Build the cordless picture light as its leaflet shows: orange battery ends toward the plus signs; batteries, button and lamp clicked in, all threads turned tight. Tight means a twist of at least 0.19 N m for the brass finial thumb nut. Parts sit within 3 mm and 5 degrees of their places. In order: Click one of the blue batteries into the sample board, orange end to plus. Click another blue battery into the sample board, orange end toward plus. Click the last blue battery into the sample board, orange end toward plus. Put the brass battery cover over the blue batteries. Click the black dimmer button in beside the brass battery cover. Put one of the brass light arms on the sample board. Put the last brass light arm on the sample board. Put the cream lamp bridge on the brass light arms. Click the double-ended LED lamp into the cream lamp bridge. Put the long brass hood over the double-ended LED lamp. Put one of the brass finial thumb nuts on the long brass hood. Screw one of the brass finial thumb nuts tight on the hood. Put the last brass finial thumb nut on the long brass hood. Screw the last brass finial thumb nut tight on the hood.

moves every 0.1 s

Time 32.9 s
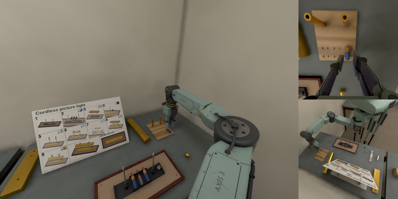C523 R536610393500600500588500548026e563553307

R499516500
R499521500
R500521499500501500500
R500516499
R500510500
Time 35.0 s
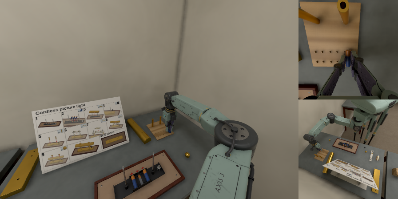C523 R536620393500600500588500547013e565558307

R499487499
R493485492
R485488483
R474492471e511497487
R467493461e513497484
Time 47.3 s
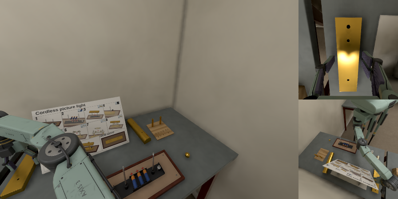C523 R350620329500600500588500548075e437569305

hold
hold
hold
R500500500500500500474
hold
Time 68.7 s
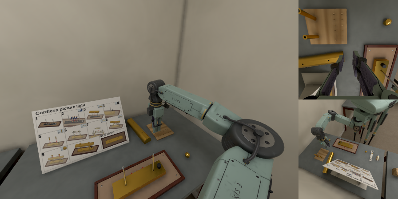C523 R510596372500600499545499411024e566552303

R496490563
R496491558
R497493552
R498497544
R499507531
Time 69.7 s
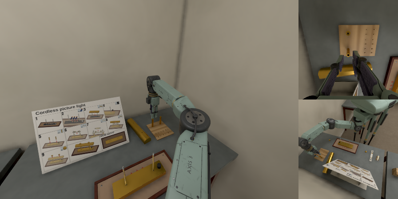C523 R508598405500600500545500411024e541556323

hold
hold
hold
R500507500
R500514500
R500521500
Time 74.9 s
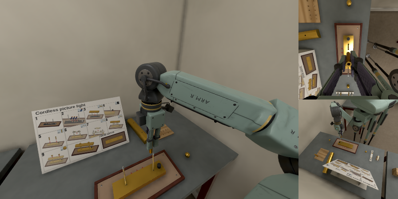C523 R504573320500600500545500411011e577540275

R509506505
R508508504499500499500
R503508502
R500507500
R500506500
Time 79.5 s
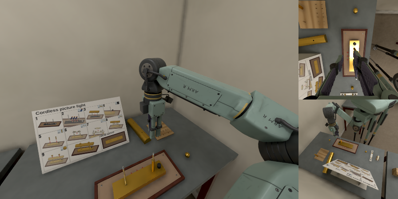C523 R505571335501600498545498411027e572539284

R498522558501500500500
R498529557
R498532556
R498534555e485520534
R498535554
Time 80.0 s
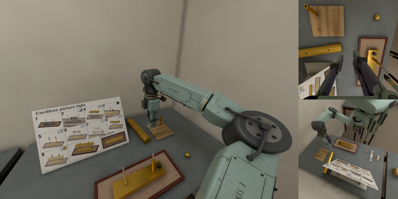C523 R504584364501600498545498411027e564545301

R498533550
R498529544
R498524536502500500500
R499520528
R500514519
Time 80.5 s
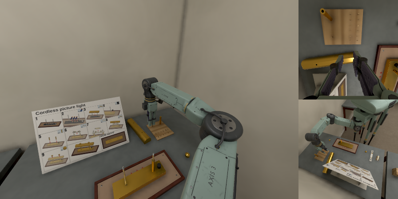C523 R503598384501600499545499411027e555553313

R499509512
R500504506
hold
hold
hold
hold
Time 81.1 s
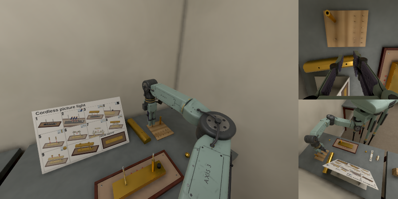C523 R503600388501600500545499411027e554554315

B501498500
B502491500
B505481500
R501500500500500501500 B507471500
B509466500
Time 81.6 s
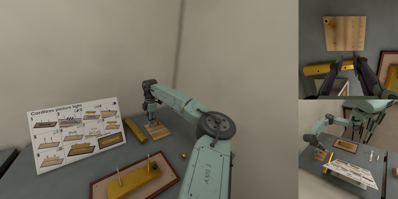C523 R503600388501600500545500411027e554554315

R500501500 B509465501
B508469501
B506475500
B504484500
hold
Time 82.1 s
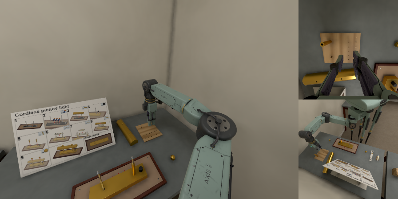C523 R503600388500600500545500411027e554555315

hold
hold
hold
hold
hold
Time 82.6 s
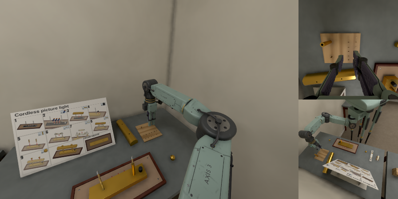C523 R503600388500600500545500411027e554555315

R500499508
R500499517
R499498530
R499497539
R499497539
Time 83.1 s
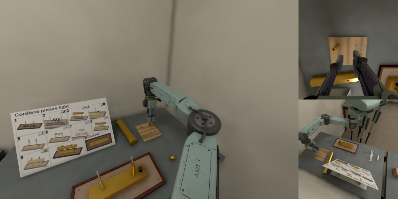C523 R503599399500600499545499411027e545556321

R500498532
R500498523
R500499514
hold
R500500502
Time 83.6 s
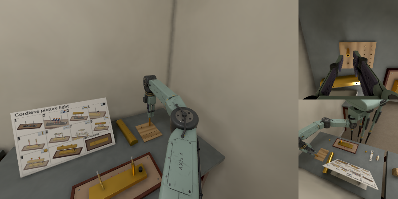C523 R503598409500600499545499411027e533557327

hold
hold
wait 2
R500506500
R499513500
R499521500
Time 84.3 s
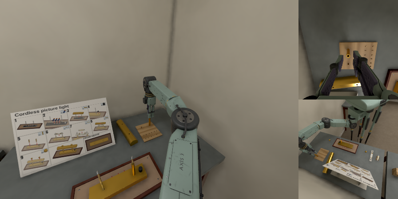C523 R502601409500600500545500411027e534558327

R499523500
R500522500
R500519500
R500513500
R500508500
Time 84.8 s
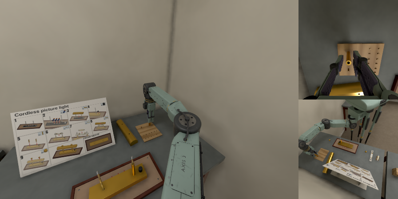C523 R502611409500600500545500411027e537563327

hold
R500501500
R500500500500500500479
hold
hold
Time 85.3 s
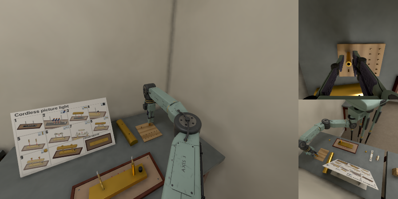C523 R502612409500600500545500411020e537563327

hold
hold
hold
hold
hold
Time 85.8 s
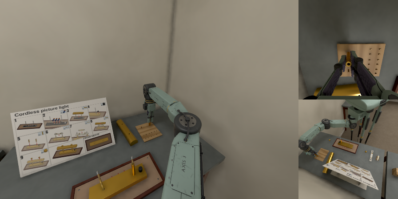C523 R502612409500600500545500411011e537563327

hold
hold
R500493500
R500485500
R498478498
R497475494
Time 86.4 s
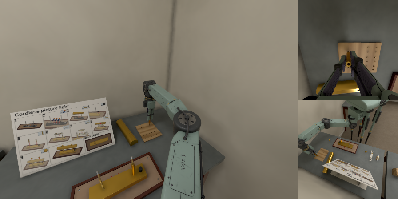C523 R502606409500600500545500411011e536561327

R492475482500498500500
R486478468500495500500
R480479454500493500500
R477480447500493500500
R476480443499493501500
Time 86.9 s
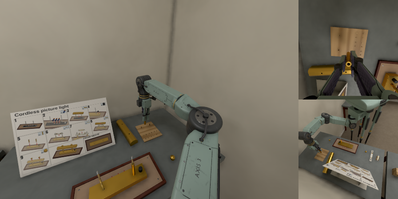C523 R493594389501600502554501416011e546552319

R476481443498492501500
R475481442498492501500e514488484
R474480442499492500500e510488486
R475481443499492500500
R475480443499492500500
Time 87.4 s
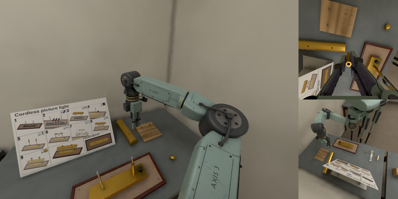C523 R481584359500600501565501424011e553545310

R475480442499492500500
R474481442499492500500e499490494
R475482443498492500500e496502505
R474483442498491501500e493501507
R475485443499492501500e490492502
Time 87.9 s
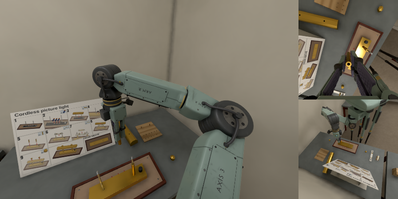C523 R468575329500600501575501434011e552541308

R475487443499492500500e486488502
R476491447499492500500e482499512
R478495452499493500500e480501514
R482499460499495500500e483498509
R487500469499496500500e488493503
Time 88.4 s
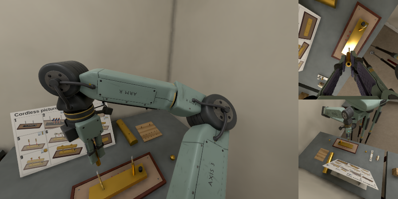C523 R458572305500600501582500443011e544537312

R491503480499497501500
R495505491
R498505497
hold
hold
hold
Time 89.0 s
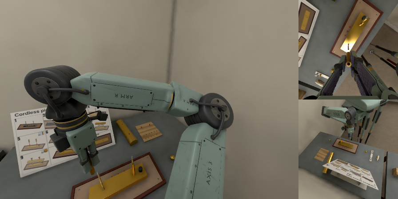C523 R456574301499600500583501445011e542537312

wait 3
R503503505500500499500
R506506509
R505507508
R502507503
R500507500
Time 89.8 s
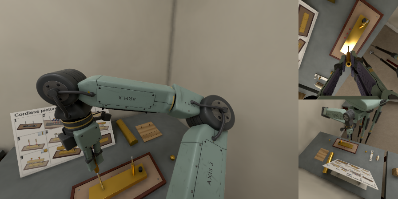C523 R457576304500600500583500445011e544538313

R500506500
R500503500
R500501500
hold
hold
hold
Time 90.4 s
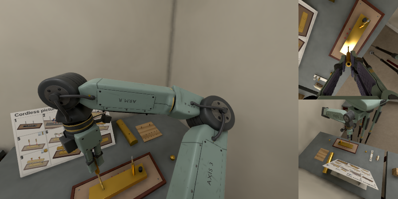C523 R457578304500600500583500445011e544539313

R500507500
R500515500
R500524500
R500530500e503512506
R500534500e502514507
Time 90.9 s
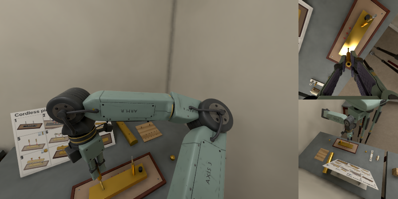C523 R457589304501600500583500445011e545542314

R500533500e502513506
R500531500
R500528500
R500522500
R500515500
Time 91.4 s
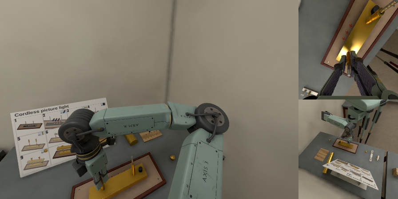C523 R457603304500600500583500445011e546547317

R500510500
R500507500
hold
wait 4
R500501500
R500500500500500500516
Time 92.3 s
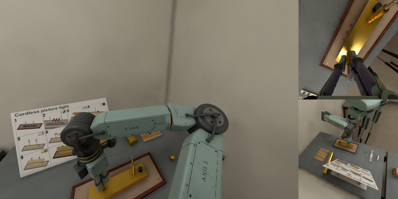C523 R457605304500600500583500445011e546548317

hold
hold
hold
hold
hold
R500499500
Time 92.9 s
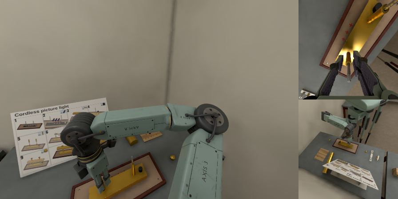C523 R457605304500600500583500445027e546548317

R500492500
R500482500
R498467498e496489496
R495457494500500500508e491487498
R487456483e478491507
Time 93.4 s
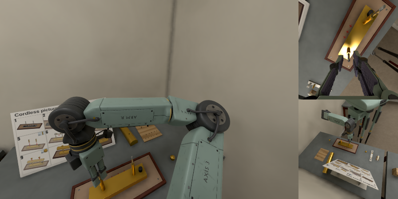C523 R456590302500600501583500445030e545544316

R480464473e468488510
R469480464500498499500e455486513
R460494459500495500500e443490516
R451505463499488500500e431500519
R444511470499482500500e422511521
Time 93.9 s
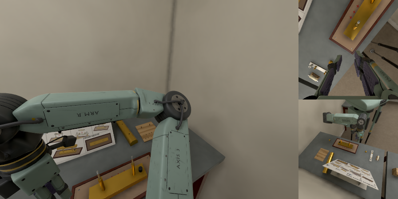C523 R437584284501600501589500455035e520539323

R441516478499477500500e424514515
R440519482500473501500e429514507
R439520487500471501500e434515501
R438521490500469501500e437518497
R437522493499468501500e440520493
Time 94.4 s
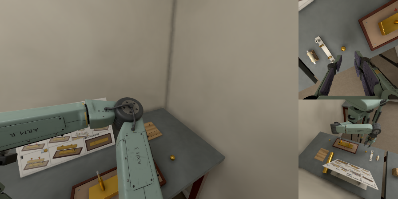C523 R406594276501600500600499502035e483547325

R440522493500469501500e445521490
R444521494500472502500
R452521495500476502500
R466523497500482501500
R481525498500489501500e487509496
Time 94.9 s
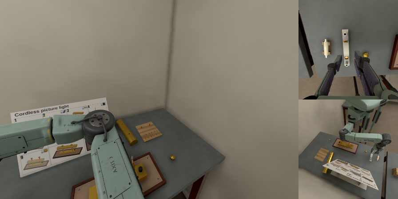C523 R382605273501600500590499543035e459556319

R491522500e496505500
R497514501
hold
R500502501
hold
hold
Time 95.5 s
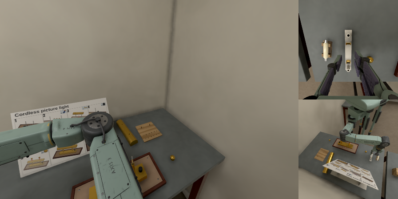C523 R381610273500600500589500545035e458558319

hold
R500507500
R500514500
R500520501
R500522501
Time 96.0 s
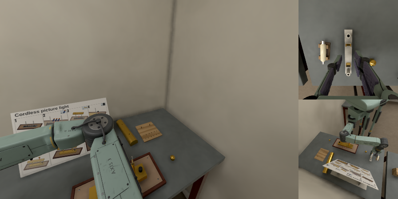C523 R381616273500600500589500545035e458560320

R501522500
R500519500
R500513500
R500508500
hold
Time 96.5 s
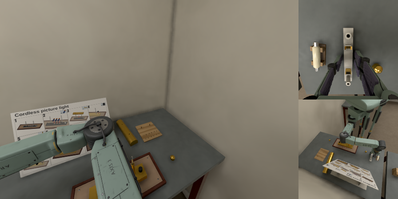C523 R381623273500600500589500545035e458564321

hold
hold
R500500500500500500478
hold
hold
hold
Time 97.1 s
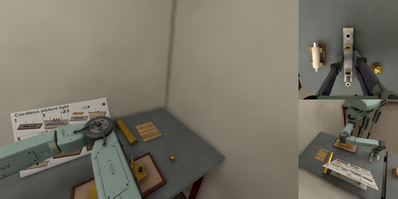C523 R381624273500600500590500545024e458564321

hold
hold
hold
hold
hold
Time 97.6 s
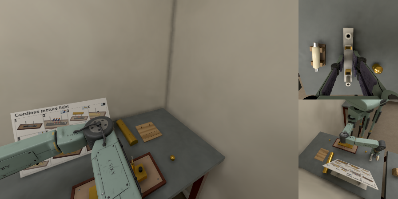C523 R381624273500600500590500545023e458564321

hold
R500492500
R502485502500498500500
R511481508500492500500
R521482516500485500500
R534481525500476500500
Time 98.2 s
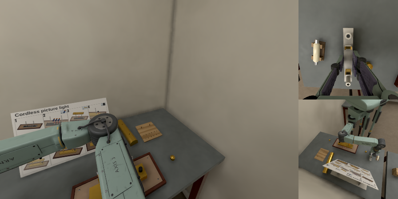C523 R385617277500600500584500554023e463561323

R543480532500470500500
R548478536500466499500e552505520
R549478537500465499500
R550478538500464499500e557496511
R549478536500465499500e557491506
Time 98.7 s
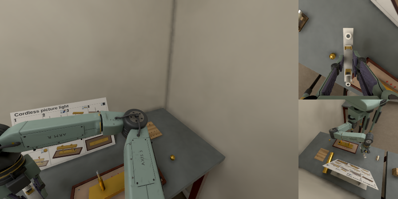C523 R409605295499600500540501592023e490561332

R550477536501465499500e559486500
R551478535500466499500e559489496
R552478532500468499500e560487491
R555477529500470499500e559493489
R556478523500474499500e559490483
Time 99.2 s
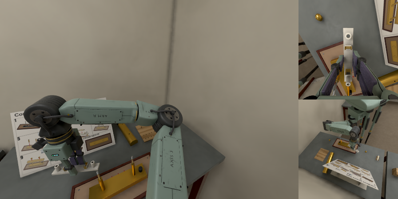C523 R435594312499600500483500598023e521556330

R557479518500478499500e557489478
R554480511500483499500e553489475
R549482505500488499500e544496478
R541486501500492499500e538491475
R533490499e531491477
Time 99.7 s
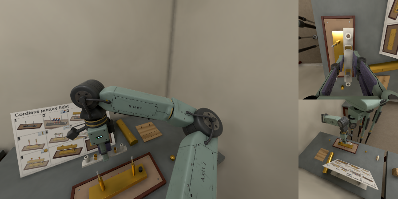C523 R461585317499600500456499590023e548552318

R522493498e519494484
R513495498
R506498499
hold
R500500500500499500500
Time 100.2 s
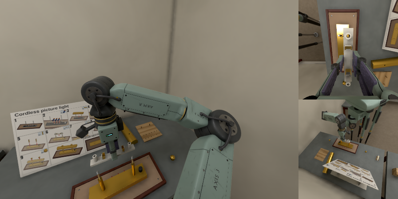C523 R468582316500600500455500589023e553551314

hold
R500500500
hold
hold
R503501493
R506502487
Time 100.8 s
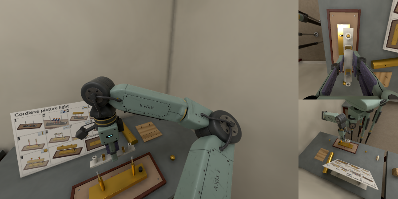C523 R469583315500600500454499589023e554551313

R507505485
R506507488
R504507493
R501506497
R500506499
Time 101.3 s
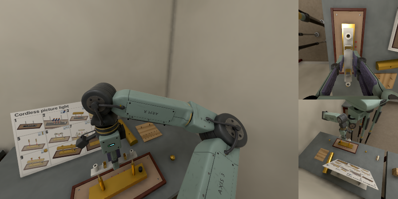C523 R471586310500600500455500589023e557553312

R499505500
R500503501
hold
hold
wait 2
R500509500
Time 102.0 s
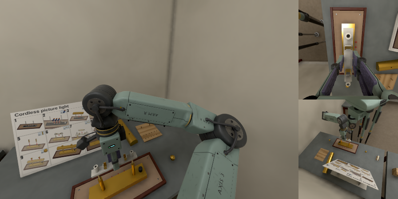C523 R471587311500600500454500589023e557554312

R500517500
R500521500
R500519500
R500514500
R500510500
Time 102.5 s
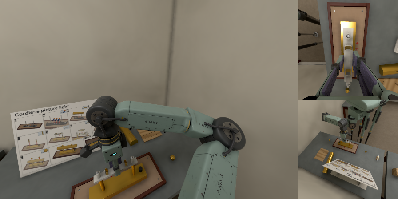C523 R471596311500600500454500589023e558558313

hold
hold
R500501500
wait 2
R500501500500500500515
hold
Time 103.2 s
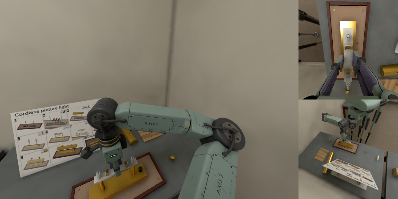C523 R471597311500600500454500589024e559558313

hold
hold
hold
hold
R500496500
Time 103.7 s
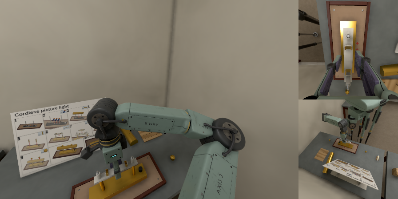C523 R471597311500600500454500589038e559558313

R500488500
R497477499500499500490
R492466497500497500500
R481466492500493500500
R467476487500488500500
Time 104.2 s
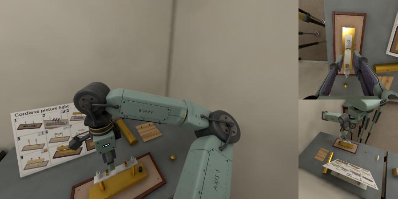C523 R466583309499600500449499586028e553552314

R454487482500483500500
R445496478500479500500
R441502476500478500500
R440507476500478500500
R440509477500477500500
